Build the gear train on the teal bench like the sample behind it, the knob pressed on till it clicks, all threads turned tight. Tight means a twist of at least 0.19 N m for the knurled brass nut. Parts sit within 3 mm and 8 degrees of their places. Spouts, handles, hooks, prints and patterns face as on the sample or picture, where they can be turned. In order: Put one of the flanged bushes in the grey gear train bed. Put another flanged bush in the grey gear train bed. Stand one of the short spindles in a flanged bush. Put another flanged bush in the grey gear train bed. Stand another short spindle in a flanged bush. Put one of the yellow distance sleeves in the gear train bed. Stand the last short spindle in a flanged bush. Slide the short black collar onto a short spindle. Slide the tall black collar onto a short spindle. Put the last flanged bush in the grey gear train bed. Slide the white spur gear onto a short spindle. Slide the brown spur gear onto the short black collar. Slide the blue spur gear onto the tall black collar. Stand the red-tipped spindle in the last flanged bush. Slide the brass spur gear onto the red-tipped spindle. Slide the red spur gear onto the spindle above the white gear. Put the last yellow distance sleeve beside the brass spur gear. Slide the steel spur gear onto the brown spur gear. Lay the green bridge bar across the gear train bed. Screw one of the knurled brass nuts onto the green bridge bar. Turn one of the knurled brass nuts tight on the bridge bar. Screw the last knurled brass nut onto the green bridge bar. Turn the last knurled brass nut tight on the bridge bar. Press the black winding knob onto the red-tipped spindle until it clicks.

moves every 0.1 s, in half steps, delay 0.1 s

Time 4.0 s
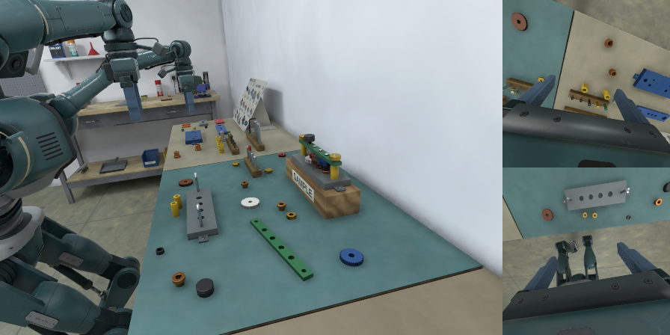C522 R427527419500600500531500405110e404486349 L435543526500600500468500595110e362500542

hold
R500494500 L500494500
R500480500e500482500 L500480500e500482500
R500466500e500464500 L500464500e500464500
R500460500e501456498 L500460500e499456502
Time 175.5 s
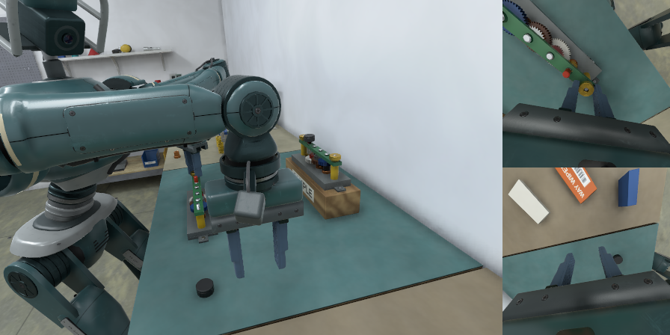C522 R497566323501600500402500478046e425511301 L452577436500600499444501583026e467511509

L500502500500610500500
L500502500500614500500
L500502500500616500500e502506501
L500502500500614500500
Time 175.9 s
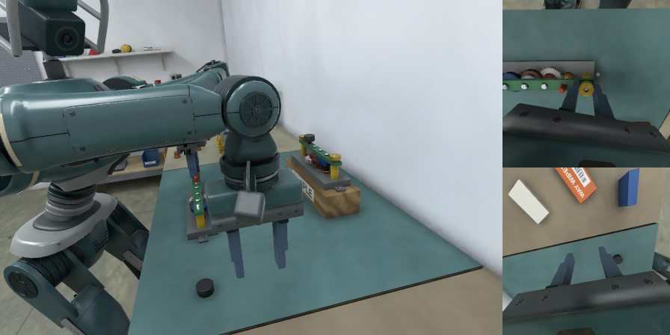C522 R497566323501600500402500479046e425511301 L452577436500600500522500598026e467513509

L500502500500614500500
L500502500500614500500e502508501
L500502500500614500500
L500502500500608500500
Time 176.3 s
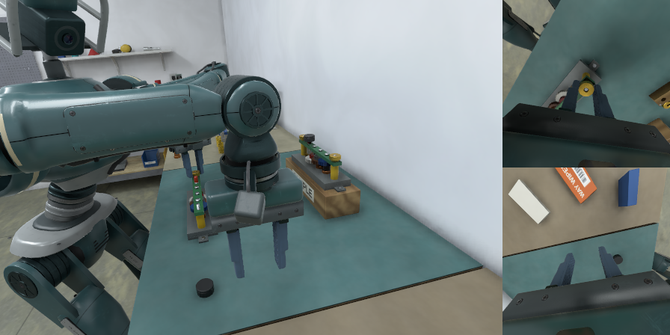C522 R497566323501600500402500478046e425511301 L452577436500600500587500549026e468514509

L500502500500578500500
L500502500500546500500
L500502500500520500500
hold
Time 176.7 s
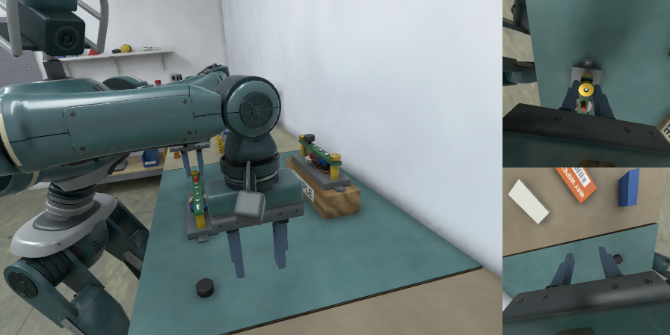C522 R497566323501600500402500478046e425511301 L452577436500600500599500510026e468516509

hold
L500500500500498500510
L500500500500492500508
L501500498498456499500e497488500
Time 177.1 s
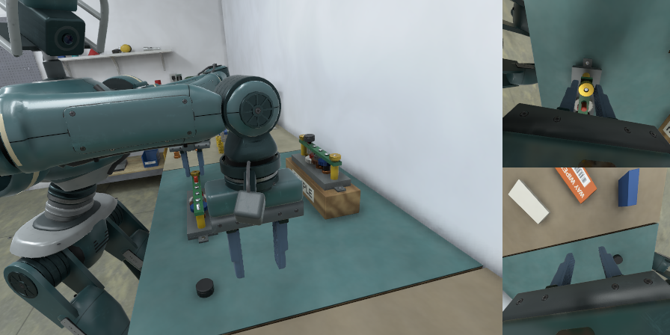C522 R497566323501600500402500478046e425511301 L452577436500600500599500512034e468516509

Re499492502 L501500498498416499500
L500498500500396500500
L499498502500392500500
L500500500500392500500
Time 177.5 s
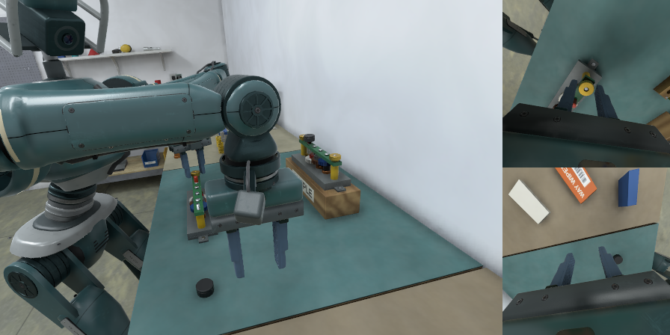C522 R497566323501600500402500478046e425510301 L452577436501600500569500572034e468514509

L500502500499392502500e497492500
L500500500499392502500
L500500500500392500500
L500500500500392500500
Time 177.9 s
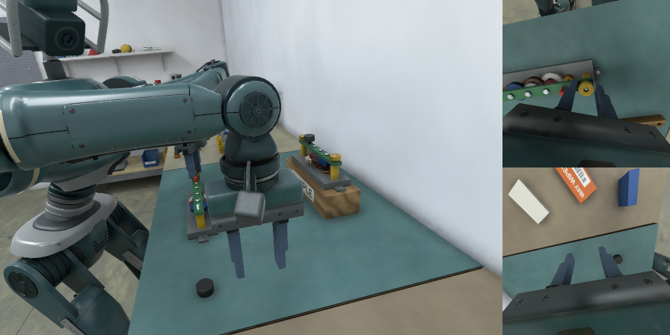C522 R497566323501600500402500478046e425510301 L452577436500600500496500600034e467512509

L500500500500392500500e498488499
L500500500500392500500
L500500500500394500500
L500500500500392500500e497488500
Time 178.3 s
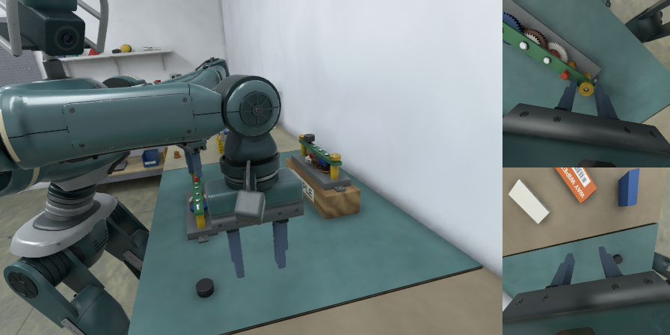C522 R497566323501600500402500478046e425510301 L452577436500600500427500568034e467510509

L500500500500392500500
L500500500500392500500
L500500500500392500500e498488499
L500500500500392500500
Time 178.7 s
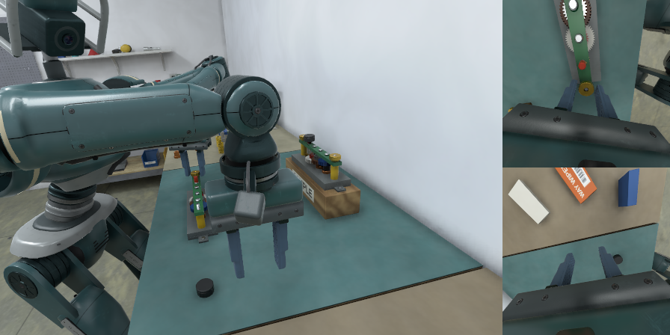C522 R497566323501600500402500478046e425510301 L452577436500600500400500495034e467508509

L500500500500392500500
L500500500500394500500e497490497
L500500500500394500500
L500500500500392500500
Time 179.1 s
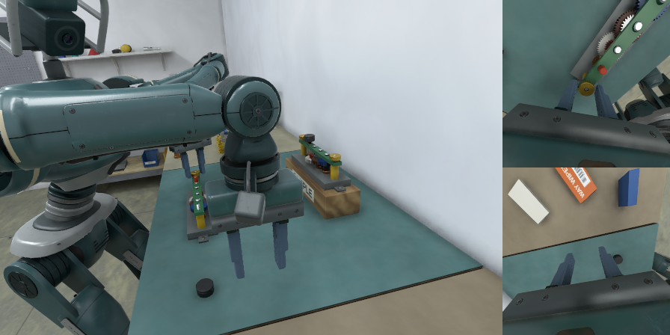C522 R497566323500600499402500478046e425510301 L452577436500600500433500426034e466506508

L500500500500390500500e496482499
L500500500500392500500
L500500500500392500500
L500500500500394500500
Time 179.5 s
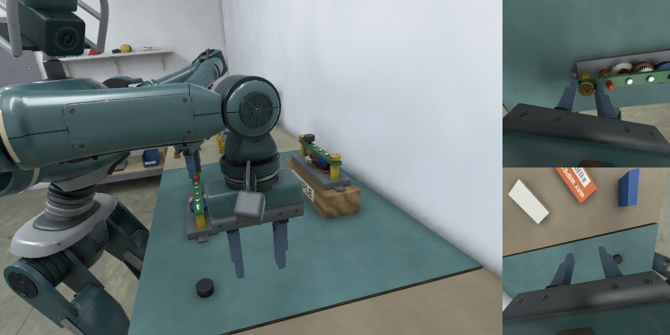C522 R497566323501600500402500479046e425510301 L452577436500600499506499400034e465503508

L500500500500392500500
L500500500500392500500e495482493
L500500500500398500500
L500500500500436500500
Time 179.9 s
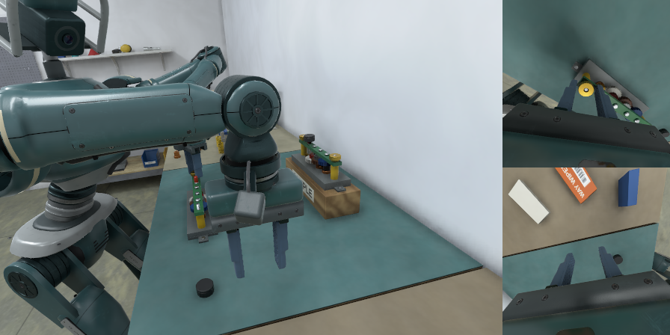C522 R497566323501600500402500478046e425510301 L452577436500600499574499433034e464500507

L499500502500476500500
hold
L500500500500500500488
hold
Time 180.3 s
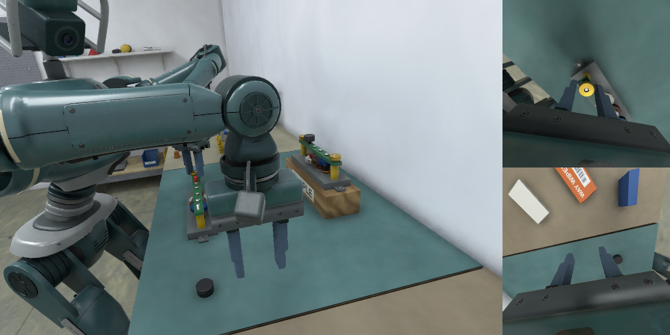C522 R497566323501600500402500478046e425510301 L452577436500600499581499442029e464500507

hold
L500500500
L500500500500508500500
L500500500500548500500
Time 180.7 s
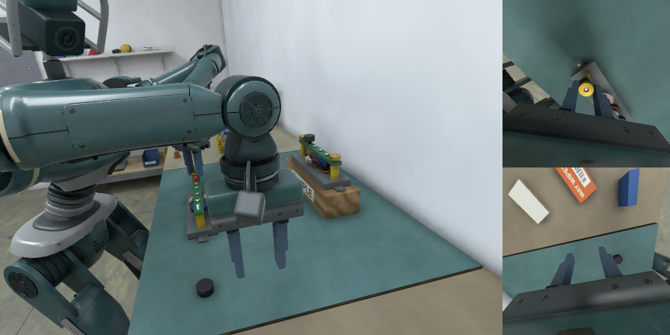C522 R497566323501600500402500478046e425510301 L452577436500600499580499440027e464500507

L500500500500588500500
L500500500500608500500e503512503
L500500500500614500500
L500500500501614498500
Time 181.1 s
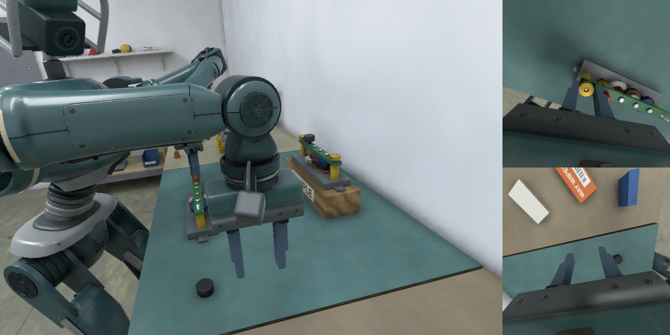C522 R497566323501600500402500478046e425510301 L452577436500600499520499402027e465503508

L500500500501612498500
L500500500500614500500e501506498
L500500500500614500500
L500500500500614500500
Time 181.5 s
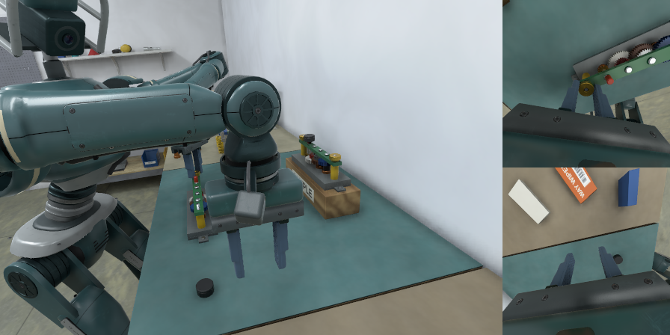C522 R497566323501600500402500478046e425510301 L452577436500600499441500419027e466505508

L499500502500614500500
L499500502501614498500e503510500
L500500500501614498500
L500500500500612500500
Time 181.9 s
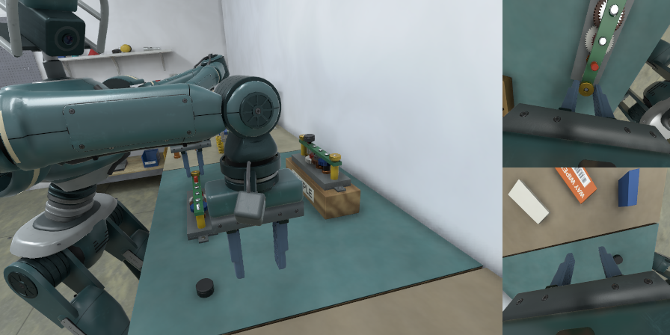C522 R497566323501600500402500479046e425510301 L452577436500600500400500490027e467508509

L500500500500612500500e502506501
L500500500500614500500
L500500500500614500500
L500500500500614500500e502508501
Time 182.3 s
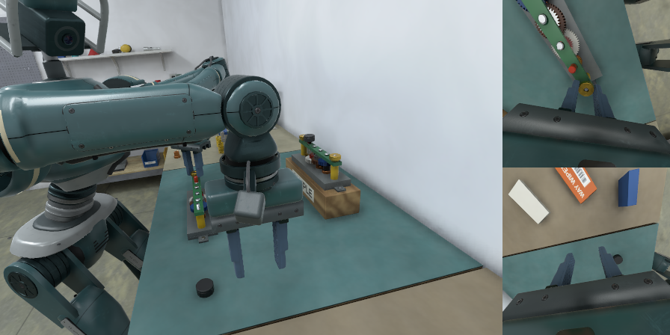C522 R497566323501600500402500478046e425510301 L452577436500600500426500567027e467510509

L500500500500612500500
L500500500500614500500
L500500500500614500500e503510500
L500500500500614500500
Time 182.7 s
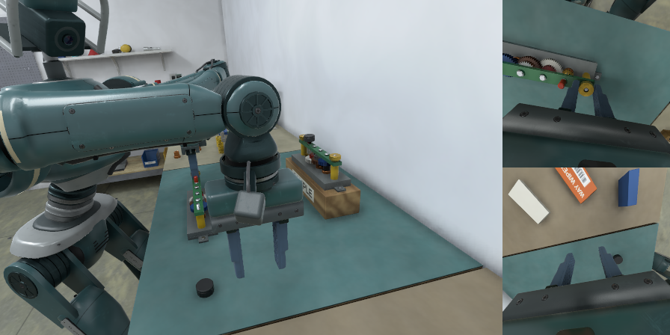C522 R497566323501600500402500478046e425510301 L452577436500600500499500600027e467512509

L500500500500614500500
L500500500500612500500e500504500
L500500500500614500500
L500500500500614500500
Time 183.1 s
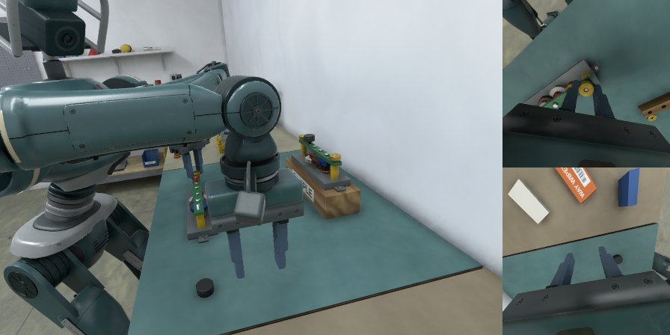C522 R497566323500600499402500478046e425510301 L452577436500600500573500568027e468514509

L501500498500610500500e503508500
L501500498500584500500
L501500498500558500500
L500500500500530500500
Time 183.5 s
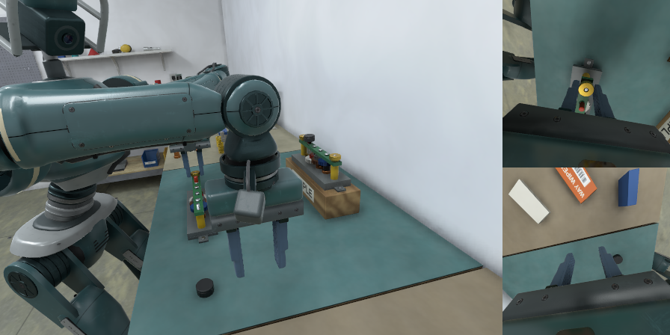C522 R497566323501600499402500478046e425510301 L452577436500600500599500511027e468516509

hold
hold
L500500500500500500510
L500500500500500500508
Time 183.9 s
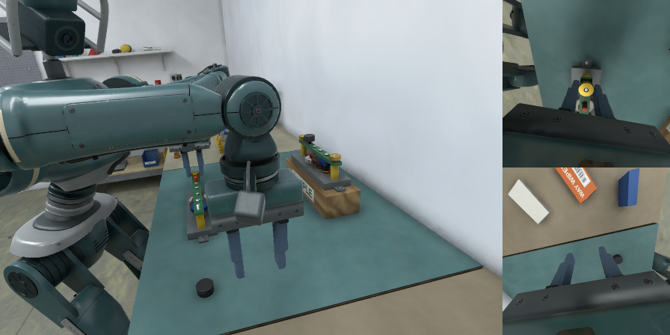C522 R497566323501600499402500478046e425510301 L452577436500600500600500507029e468516509

hold
hold
L500500500500492500500
L500500500500456500500
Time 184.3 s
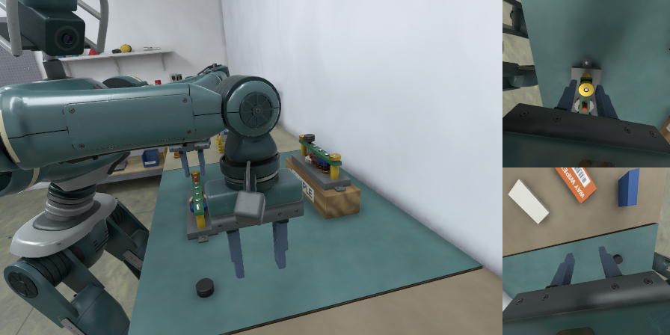C522 R497566323501600500402500478046e425510301 L452577436500600500600500509035e468516509

L500500500500416500500e498490499
L500500500500396500500
L500500500500392500500
L500500500500390500500e498490499
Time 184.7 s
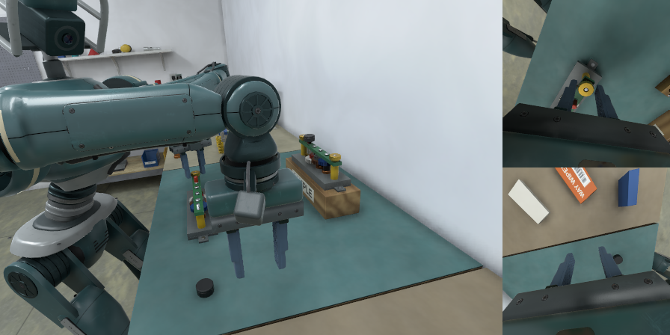C522 R497566323501600500402500479046e425510301 L452577436500600500571500570035e468514509

L500500500500392500500
L498500499500390500500
L500500500500390500500e498492499
L500500500498392499500
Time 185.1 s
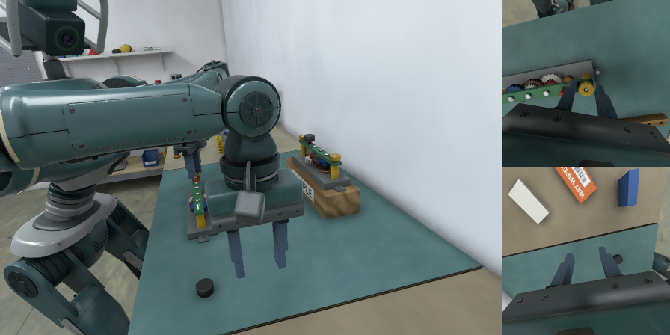C522 R497566323501600500402500478046e425510301 L452577436500600500499500600035e468512509

L500500500498392499500
L500500500500392500500e498488499
L500500500500392500500
L500500500500392500500
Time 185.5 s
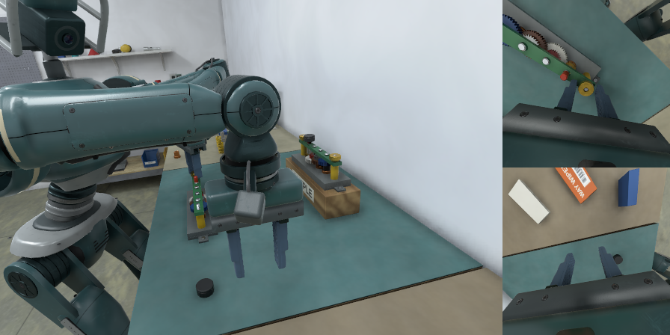C522 R497566323501600500402500478046e425510301 L452577436501600500428501570035e467510509

L500500500500390500500e497486500
L500500500500392500500
L500498500500392500500
L500500500500392500500
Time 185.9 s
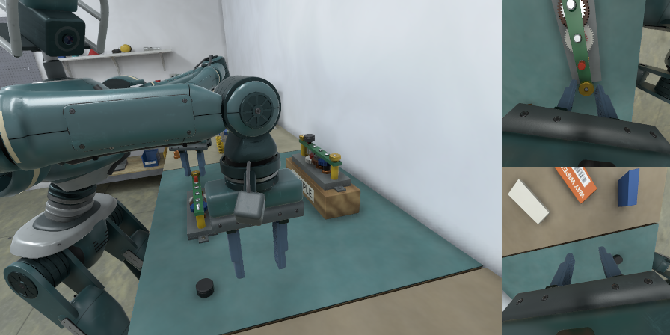C522 R497566323501600500402500478046e425510301 L452577436500600500400500497035e467508508

L500500500500392500500e498488499
L500500500500392500500
L500500500498390499500
L500500500500390500500e497488497
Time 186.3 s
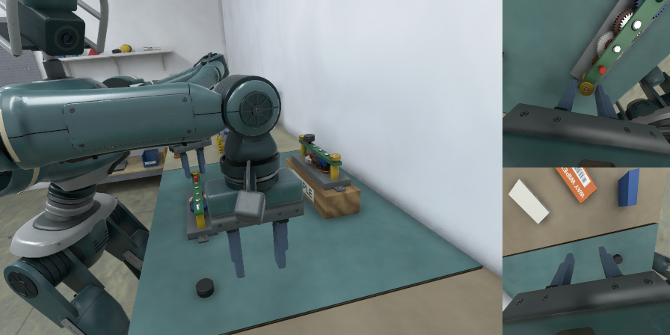C522 R497566323501600500402500478046e425510301 L452577436500600500432500426035e466506508

L500500500500390500500
L500500500500392500500
L500500500500392500500e497486497
L500500500500390500500
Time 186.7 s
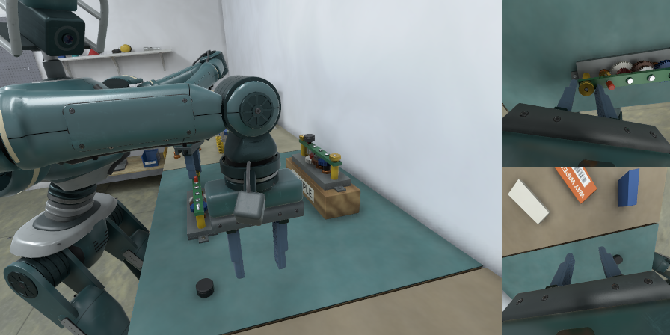C522 R497566323500600499402500478046e425510301 L452577436500600500505500400035e466504508

L500500500500392500500
L500500500500392500500e495486496
L500500500500398500500
L500500500500434500500
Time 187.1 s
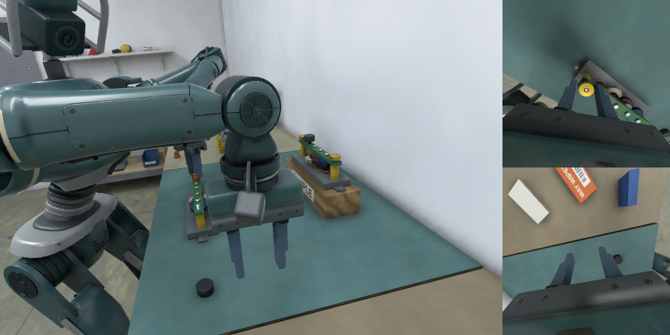C522 R497566323500600499402500478046e425510301 L452577436500600500574499433035e465501507

L500500500500476500500
hold
L500500500500500500488
hold
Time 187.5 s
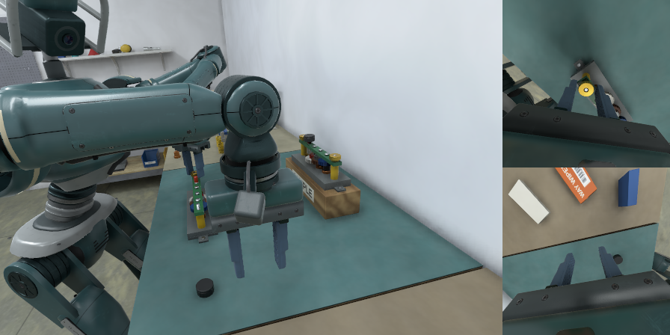C522 R497566323501600500402500479046e425510301 L452577436500600500581499441029e465500507

hold
hold
L500500500500508500500
L500500500500548500495
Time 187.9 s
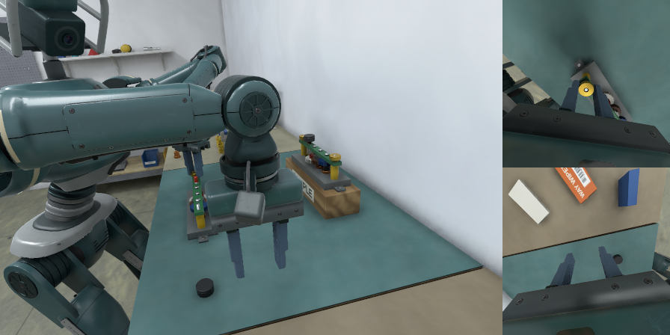C522 R497566323501600500402500478046e425510301 L452577436500600500580499440027e465501507

L500500500500590500500e503508500
L500500500500608500500
L500500500500612500500
L500500500500614500500
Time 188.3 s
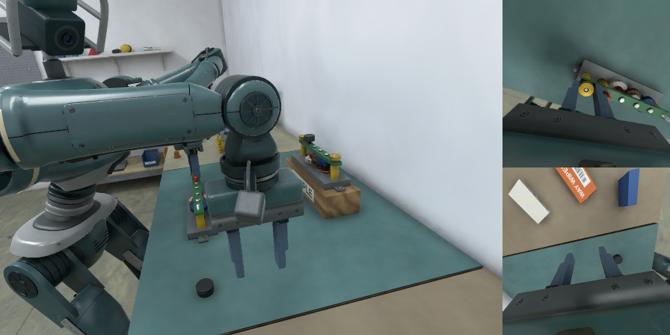C522 R497566323501600500402500478046e425510301 L452577436500600499520499402027e465503508

L500500500500614500500e502510501
L500500500500614500500
L500500500500612500500
L500500500500614500500e503510500
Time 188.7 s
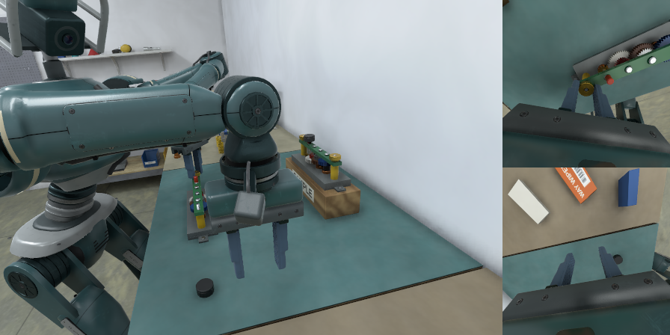C522 R497566323501600500402500478046e425510301 L452577436500600499441500419027e466506508

L500500500500614500500
L500500500500614500500
L500500500500614500500e502510501
L500500500500614500500
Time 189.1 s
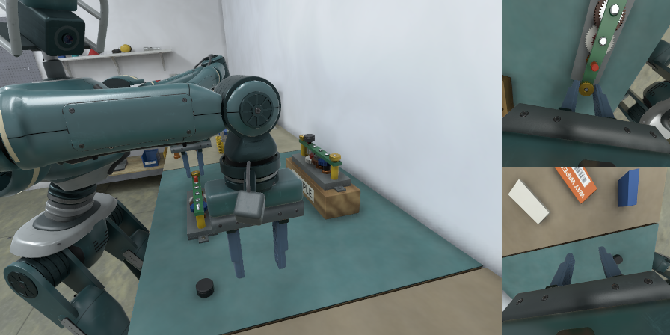C522 R497566323501600500402500478046e425510301 L452577436500600500401500490027e467508508

L500500500500614500500
L500500500500614500500e503510500
L500500500500612500500
L500500500500614500500e502506504
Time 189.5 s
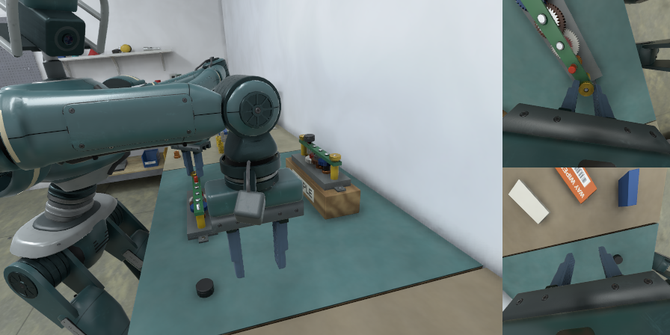C522 R497566323501600500402500479046e425510301 L452577436500600500426500567027e467511509

L500500500500614500500
L500500500500614500500
L500500500500612500500e502508504
L500500500500612500500
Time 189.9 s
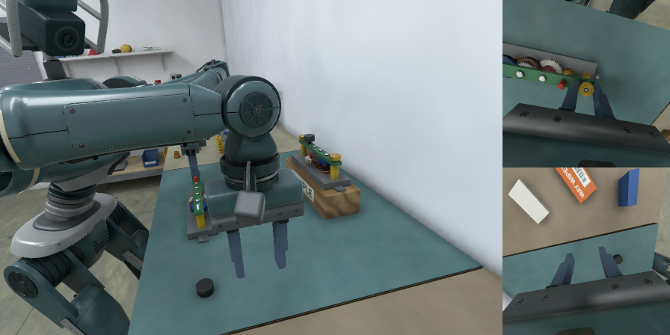C522 R497566323501600499402500478046e425510301 L452577436500600500500500600027e468513509

L500500500500614500500e500504503
L500500500500614500500
L500500500500612500500
L500500500500614500500e502506501
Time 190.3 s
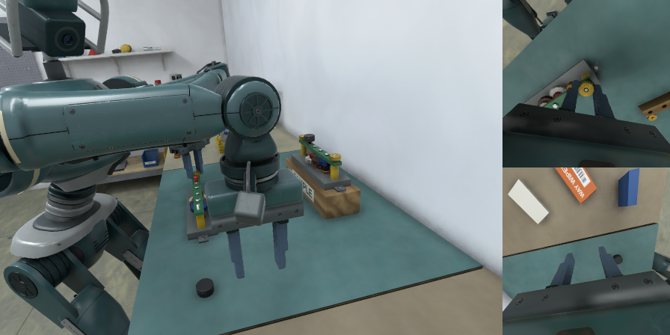C522 R497566323501600500402500478046e425510301 L452577436500600500574500567027e468515509

L501500498500608500500
L501500498500586500500
L500500500500556500500
L500500500500528500500
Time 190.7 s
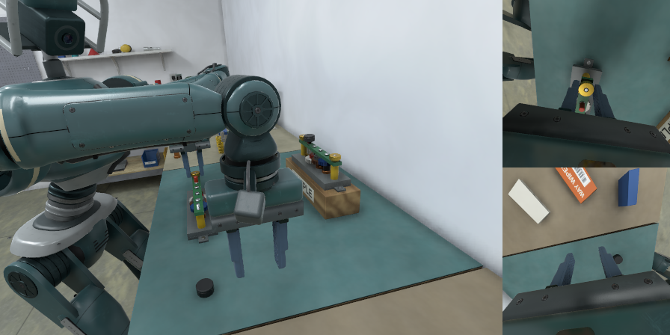C522 R497566323501600499402500478046e425510301 L452577436500600500599500511027e468516509

L500500500500510500500
hold
hold
L500500500500500500510
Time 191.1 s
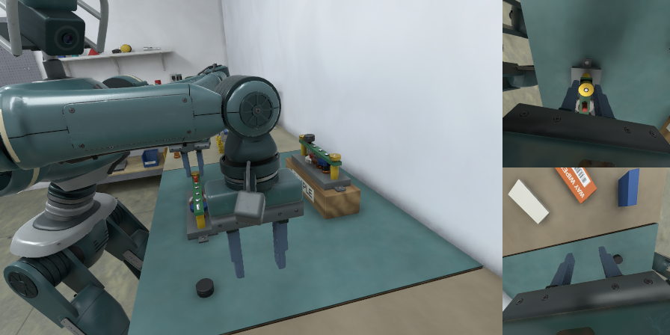C522 R497566323501600500402500478046e425510301 L452577436500600500600500507027e468516509

L500500500500500500508
hold
hold
L500500500500476500500
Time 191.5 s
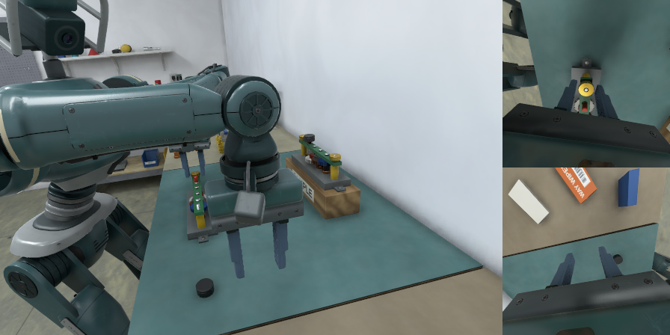C522 R497566323501600500402500479046e425510301 L452577436500600500600500507035e468516509

L500500500500434500500e498490499
L500500500500402500500
L501500498500392500500
L500500500500392500500e498490499
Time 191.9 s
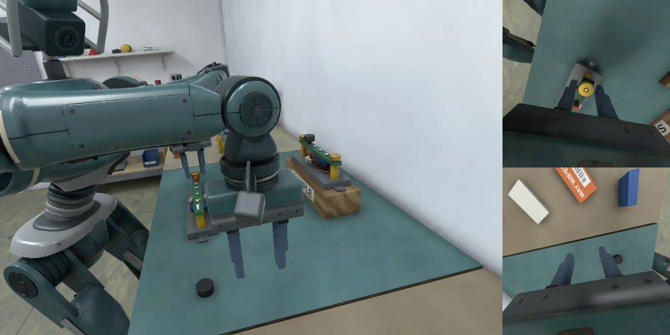C522 R497566323501600500402500479046e425510301 L452577436500600500578500563035e468515509

L500500500500392500500
L498500499500394500500
L500500500500392500500
L500500500498390499500e497488503
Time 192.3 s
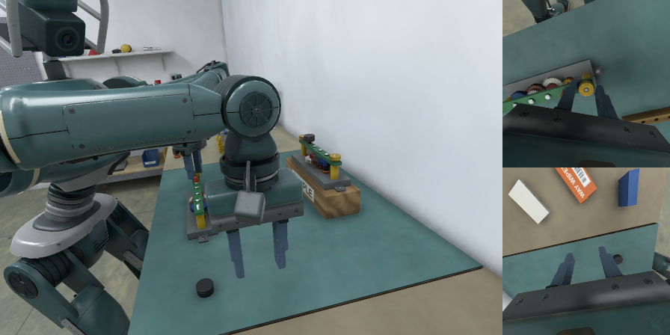C522 R497566323501600500402500478046e425510301 L452578436500600500510500600035e468513509

L500500500498392499500
L500500500500392500500
L500500500499392502500e497492500
L500500500500390500500
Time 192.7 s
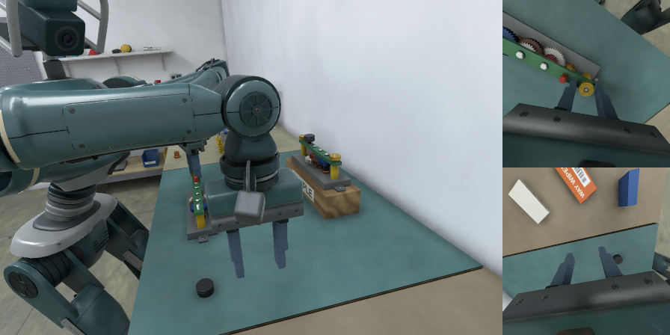C522 R497566323501600500402500478046e425510301 L452578436500600500435500576035e467511509

L500500500500392500500
L500500500500392500500e497486500
L500500500500392500500
L500498500500392500500
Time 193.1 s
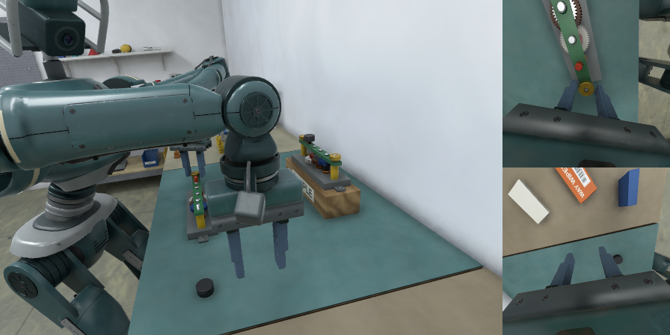C522 R497566323500600500402500478046e425510301 L452577436500600500400500507035e467508508

L500500500500392500500
L500500500500390500500e497486500
L500500500500392500500
L500500500500392500500
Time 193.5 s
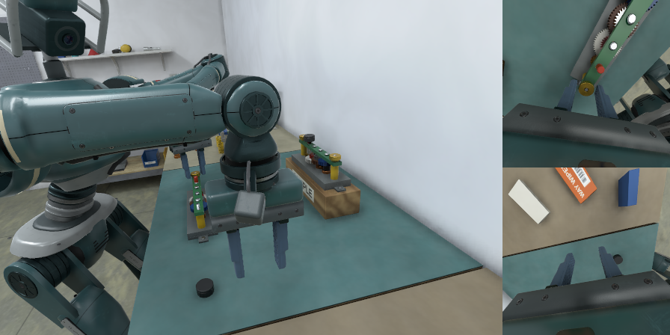C522 R497566323501600500402500478046e425510301 L452577436500600500425500434035e466506508

L500500500500392500500
L500500500500392500500e497486497
L500500500500392500500
L500500500500390500500
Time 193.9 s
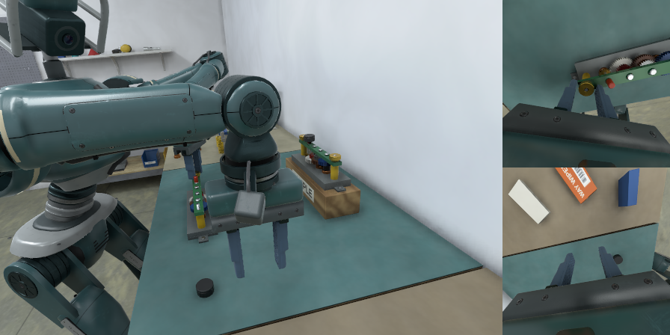C522 R497566323501600500402500478046e425510301 L452577436500600499495499400035e466504508

L500500500500392500500
L500500500500392500500e497484495
L500500500500392500500
L500500500500416500500
